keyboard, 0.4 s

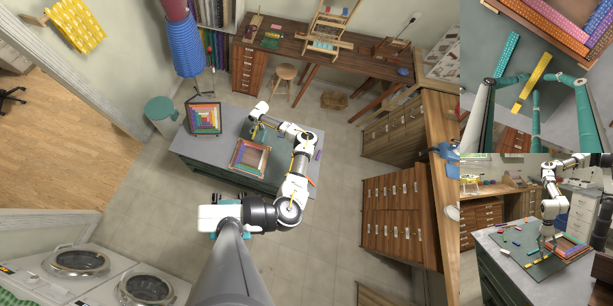R 198 1115 625, 0 100 0, -94 0 33, 38, tips 0 -26 200, 22 13 200, -22 12 200. Base. Camera 1164, 0 93 36, 100 0 0

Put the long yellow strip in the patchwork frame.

> f24
